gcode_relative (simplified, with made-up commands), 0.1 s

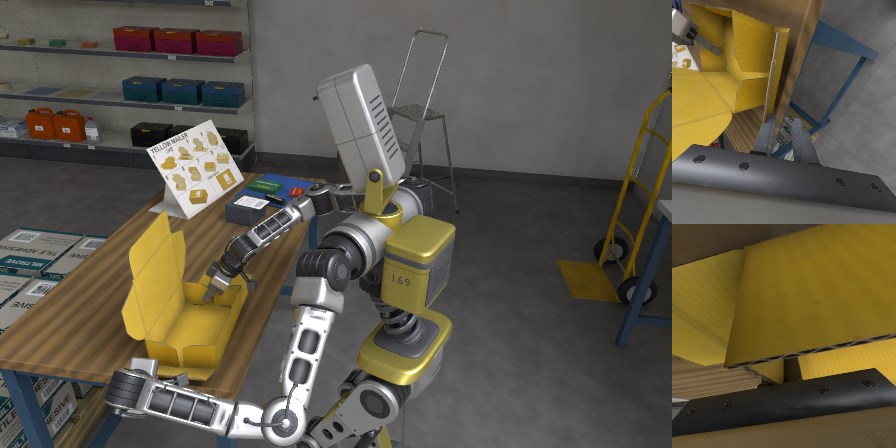R 508 143 833, 50 27 -82, -48 88 0, 2. L 324 485 879, 49 -52 -70, -34 63 -70, 23. Base. Camera -433 944 1723, 47 -74 -48, -84 -54 3

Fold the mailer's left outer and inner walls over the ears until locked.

T1 G91 G1 X0.0 Y0.0 Z0.0 A0.1 B0.0 C-0.1 S0.0
T2 G91 G1 X5.9 Y-7.2 Z7.0 A1.6 B-0.3 C0.9 S54.4
